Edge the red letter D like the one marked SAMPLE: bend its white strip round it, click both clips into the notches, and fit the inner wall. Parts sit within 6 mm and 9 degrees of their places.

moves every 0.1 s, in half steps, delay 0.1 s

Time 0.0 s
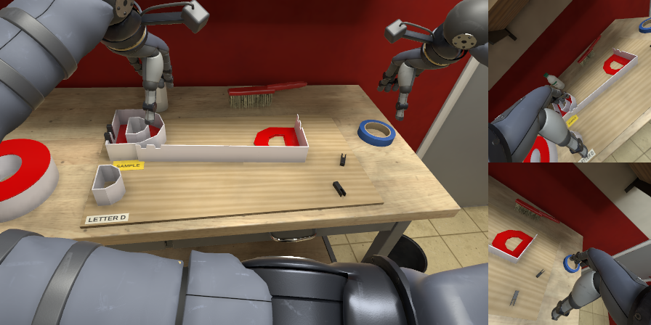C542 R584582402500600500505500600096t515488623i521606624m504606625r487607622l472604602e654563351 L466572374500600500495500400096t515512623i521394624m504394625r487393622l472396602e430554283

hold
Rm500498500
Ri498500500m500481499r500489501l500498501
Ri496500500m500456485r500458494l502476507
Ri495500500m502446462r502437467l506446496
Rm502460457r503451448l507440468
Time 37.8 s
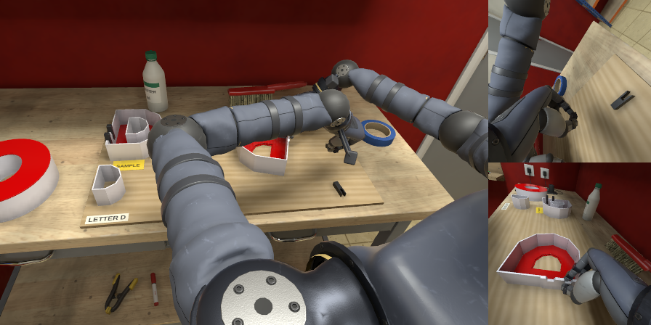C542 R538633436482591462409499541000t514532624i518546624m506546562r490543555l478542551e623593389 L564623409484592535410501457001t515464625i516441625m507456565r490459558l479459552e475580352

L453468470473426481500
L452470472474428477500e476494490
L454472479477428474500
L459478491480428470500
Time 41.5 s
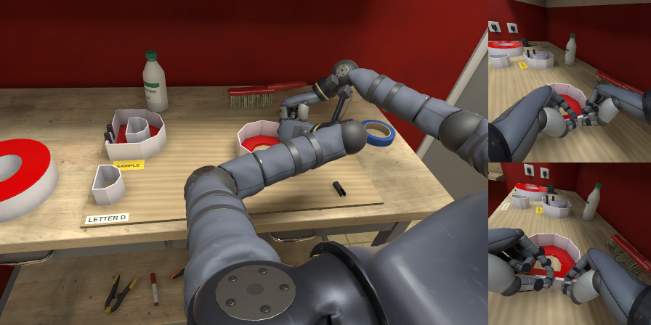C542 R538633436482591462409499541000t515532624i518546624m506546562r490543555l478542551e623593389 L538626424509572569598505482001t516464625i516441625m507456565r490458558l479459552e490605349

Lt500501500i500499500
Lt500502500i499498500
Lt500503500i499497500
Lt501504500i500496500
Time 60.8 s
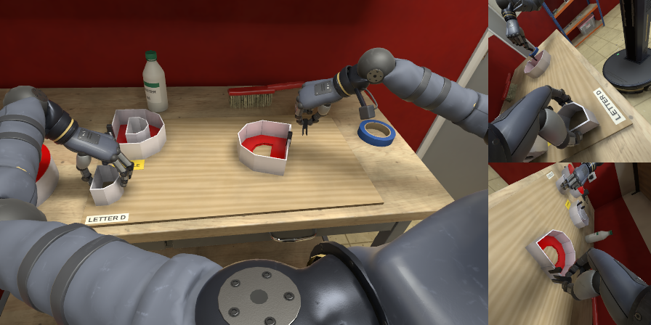C542 R545614426505588547400501509001t514536624i516559626m507545566r490542558l478541553e641588386 L428633381500600500401500485052t515488624i524421625m506420625r490460566l479461560e431584309

R471510530544512495500 Lt502477496i499512499m500510498l501500497
R481514519528508497500 Lt502477496i499514498m500512497r500500497l501499497
R492512510513504498500t501506498i501494498 Lr500500497
R499510504t501504498i501496498m500500501r500500501l501500501 Ll500500498
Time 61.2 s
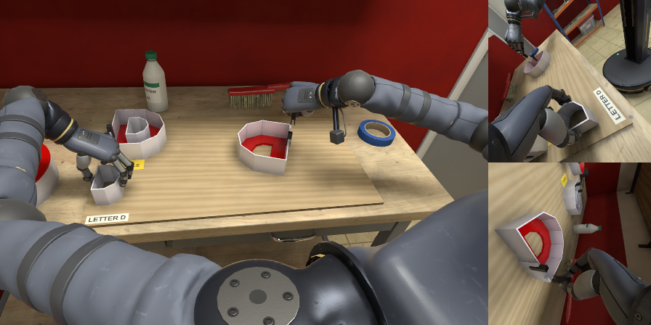C542 R539615433512572568401500517001t515536625i516559626m507545565r490542558l478541552e635591387 L428633381500600500401500485049t515485624i524422625m506421625r491460562l479460556e431584309

Rr500499501 Lr499500497l500500498
Rm500499502r500499502l501500502
Rt500505499 Lr500499497l500499498
hold
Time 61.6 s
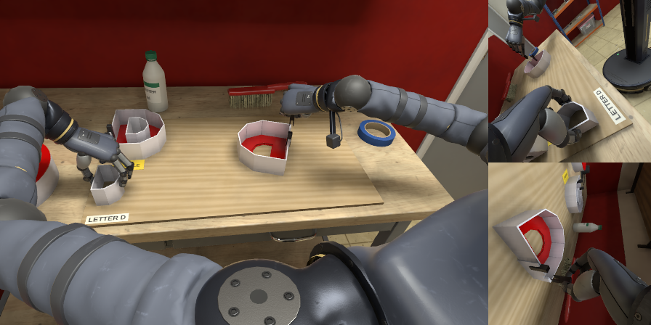C542 R539616433512572568401500517001t515536624i516559625m507544567r490542559l479541554e635592387 L428633381500600500401500485049t515485624i524422625m506421625r490460559l479460553e431584309

R500500500502500501500 L502498501
R503502499 L502490501r499499499l500499499
R503506499501500503500 L500478500
R501512498503502505500 L500460500
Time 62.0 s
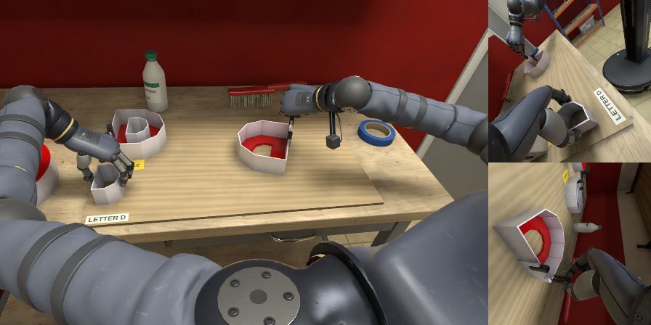C542 R539616433512571569401499517001t515536624i516559625m507544567r490541560l479541554e636592386 L428632381500600500401500486049t515485624i524422625m506421625r490459557l478459552e431583309

R501516496504502508500 L500446500r500498499
R501518496504500508500 L500438500
R503518499504500508500e513510492 L500438500498498499500
R503520499503500505500 L500446500
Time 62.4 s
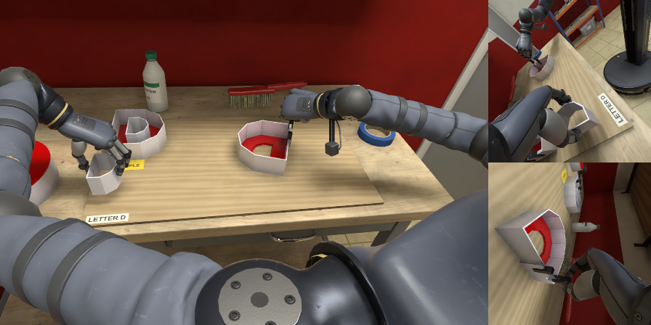C542 R539619433508570571402494518001t515536624i516559625m507544567r490541560l479541554e638596384 L428620381500600500401500485049t515485624i524422625m506421625r490457556l478459551e430579309

R502520501 L500460500
R500522500 L500478500
R498522499 L500490500
R498520499
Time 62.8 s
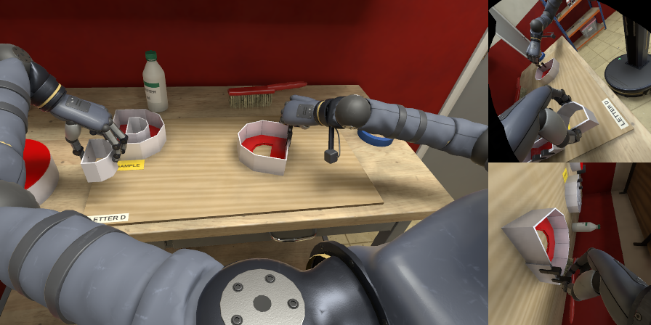C542 R540624433507570571402492518001t515536624i516559625m507544567r490541560l479541554e638598383 L428613381500600500401500485049t515485624i524422625m506421625r490457556l478459551e430577310

R500518500t501504499i500497499m500500501
R501514498t501501500i500499500m500500501
R500508500t500499500i500501500m500500499
Rt500498500i500502500m500500499
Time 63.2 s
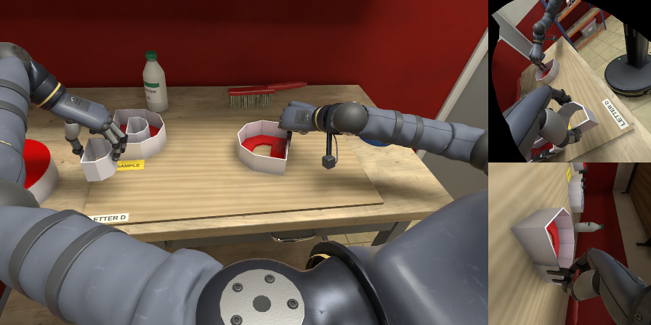C542 R540627433507570571402492518002t515535624i516560626m507544568r490541560l479541554e638599383 L428613381500600500401500485049t515485624i524422625m506421625r490457556l478459551e430577310

Rt500496500i500503500
Rt500495500i499504500
Rt500495500m500500502r500500502l500500502
Rm500500505r500500503l500498503
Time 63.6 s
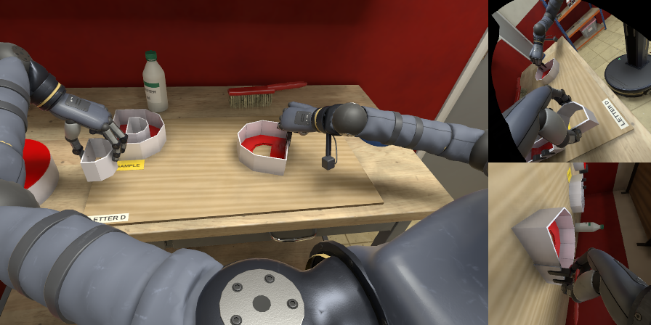C542 R539628433507570571402492518008t514531624i515564625m507544567r490541560l479541555e638599383 L428613381500600499401500485049t515485624i524422625m506421625r490457556l478459551e430577310

Rt501498500m500500505r500500503
Rm499500504l500499503
Rr500500502
R501498498m500500502
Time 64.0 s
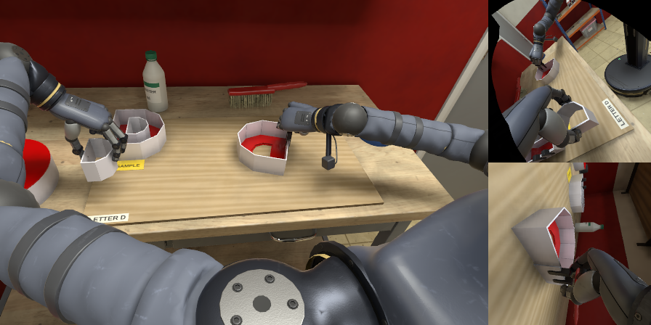C542 R539628433507570571402492518011t515528624i515565626m506543573r490541564l478539559e638599383 L428613381500600499401500485049t515485624i524422625m506421625r490457556l478459551e430577310

R501488498
R502476501t500504500i501495500m500500501r500499502
R501468503493500502500t500505500
R501466504480500504500t500505500i501494500r500499501
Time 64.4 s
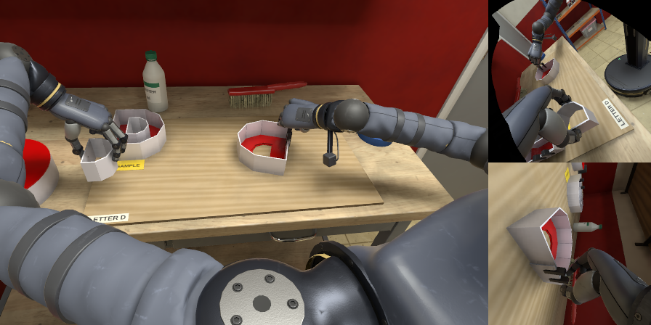C542 R540623433507571570402492518006t515531624i516562626m506543574r490540566l478539559e639597384 L428613381500600500401500485049t515485624i524422625m506421625r490457556l478459551e430577310

R500474506465500505500t500504500i500495500
R501486511452498505500t500504500i500495500
R500494513446498505500t499504500i500494500
R500494513444498505500t500505500i501494500
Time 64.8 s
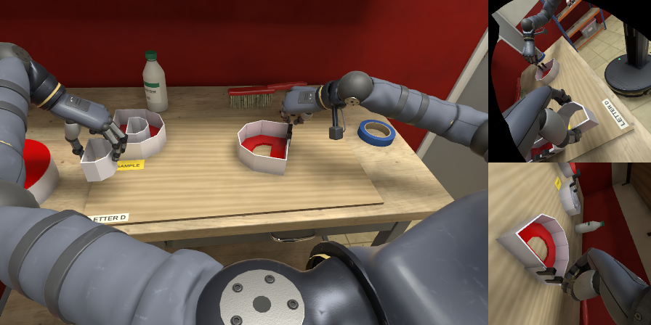C542 R540620434504590544402495519000t515536624i516556626m506543574r490540566l478539559e637591386 L428613381500600500401500485049t515485624i524422625m506421625r490457556l478459551e430577310

R501496511444496503500t500505500i501495499
R501496511446496503500t500505500
R499498510456496505500t500502499i500496499
R498502506468496502500t501504498i501494498m500500498r500500498l501500499
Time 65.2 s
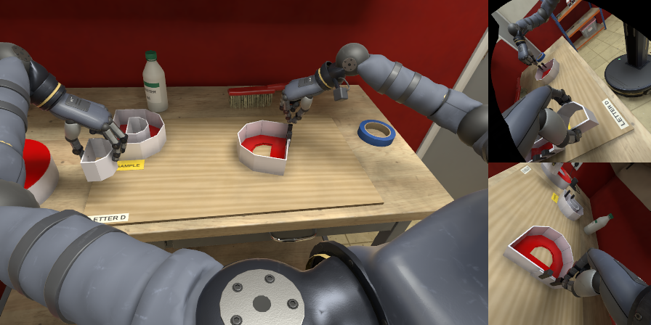C542 R540620435500600508402499518000t515540625i517552626m506543574r490540566l478539559e629588389 L428613381500600500401500485049t515485624i524422625m506421625r490457556l478459551e430577310

R499510502483498501500t500504498m500500497r500500497l501500498
R502520501m500500497r500500497l501500497
R501526498m500500497r500500497
R503528499m500500497r500501498l500501498
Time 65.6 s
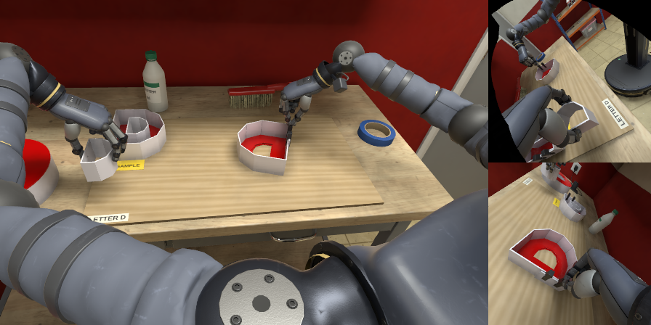C542 R539623435499600501401499517000t515540624i517550625m506543571r490540563l479539556e627589389 L428613381500600500401500485049t515485624i524422625m506421625r490457556l478459551e430577310

R503534499t501508497i501491497r500501498
R502540501t502512496i502488496m500500497r500501498l500501498
R501542503m500500497r500500497l500500498
Rm500500497l500501498
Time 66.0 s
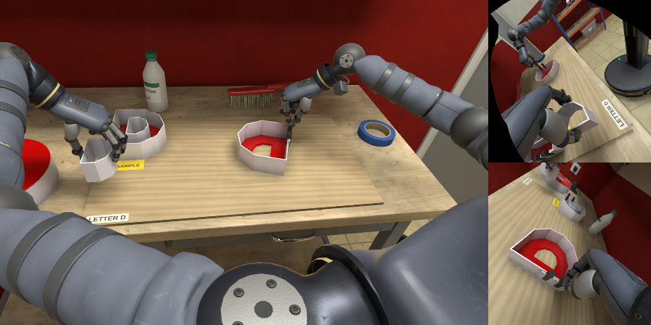C542 R539623435499600502401498517000t515540624i518550625m506544567r490541560l479540554e627590389 L429612380500600500401500485049t515485624i524422625m506421625r490457556l478459551e430577310

R501540503m500500497r499501497l500501498
Rm500501498l500501498
Rm500501498
Rr500501498
R501538503i501488495m500501499
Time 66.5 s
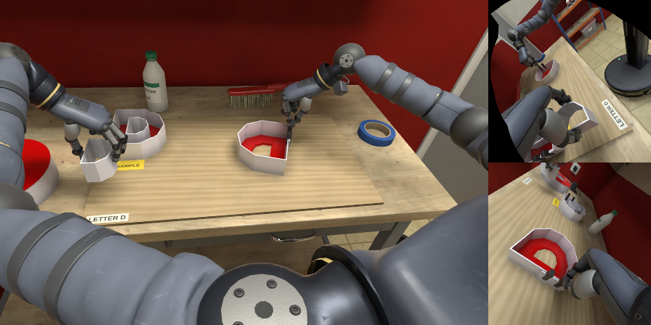C542 R539623435499600502402498517000t515540624i518550625m506544563r490542557l478541552e627590389 L429612380500600500401500485049t515485624i524422625m506421625r490457556l478459551e430577310

R501526503r500501499
R501510503l500500499
R501492503e503486503
R501478498
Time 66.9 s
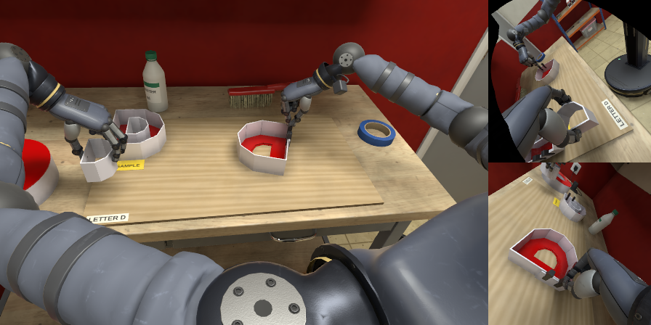C542 R539623435500600501401500517000t514540624i517550625m506545563r490543556l478542551e627589389 L428613381500600500401500485049t515485624i524422625m506421625r490457556l478459551e430577310

R500478481i502489496
R495490465t502512496
R493506458
R494514462
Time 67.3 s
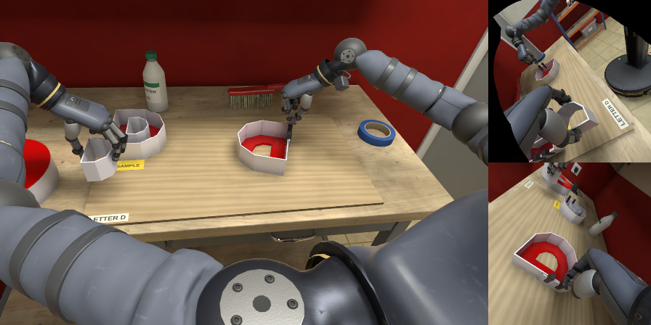C542 R539620430500600501401500517000t514540624i517549625m506545563r490543556l478541551e629588389 L428613381500600500401500485049t515485624i524422625m506421625r490457556l478459551e430577310

R497522478t502511497i502491497l500500501
R499528491
R501528498t501507498i500495498
R501536498t501508498m500499503r500499502l501499502
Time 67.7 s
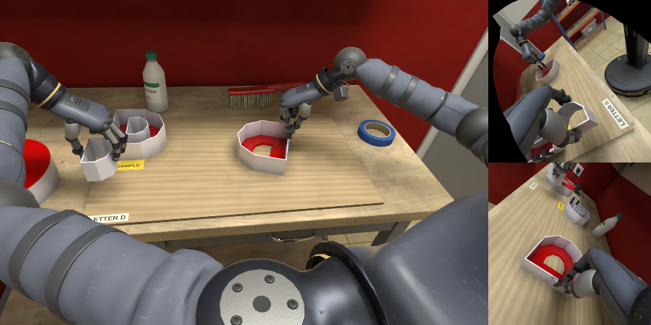C542 R538623426499600501401499517000t514540624i518549625m506545563r490543556l478542551e631590388 L428613381500600500401500485049t515485624i524422625m506421625r490457556l478459551e430577310

R500538500t502506498m500499504r500499503l501499503
R501540503t503506499i501496499m500499505r500499504l501499503
Rt503506499i501495499m500499504r500499503l501499503
Rt503508498i501493498
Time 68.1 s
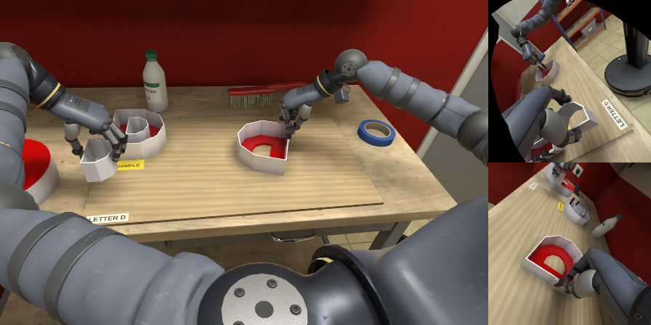C542 R538623426499600502402498517000t513541624i517550625m506544568r490542560l478540554e631591388 L429612380500600500401500485049t515485624i524422625m506421625r490457556l478459551e430577310

Rt503512496i502488495m500500498r500500499l500501499
Rr500501497l500501498
R499538502i502486494m500500497 L499502508
R499530502m500500497r500501497l500501498 L507502511500492500500
